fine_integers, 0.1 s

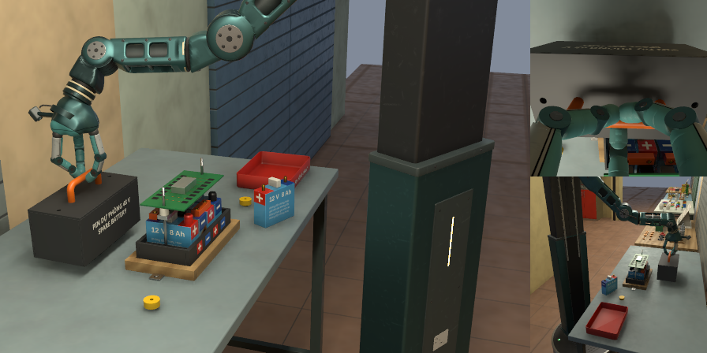R 425 431 954, 0 -1 -100, 1 -100 1, 6, tips 0 -7 147, 7 4 147, -17 10 153. Base. Camera -842 1039 1450, 71 -62 -35, -66 -75 0
42485,43097,95437,31333,219,-75,629,0,-652,14684,726,419,14750,-1684,972,15274,0,0,0

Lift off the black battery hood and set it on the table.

42636,43229,93047,31410,213,18,1287,0,758,13756,-1397,-836,12972,1831,-1036,12572,-12,0,-1
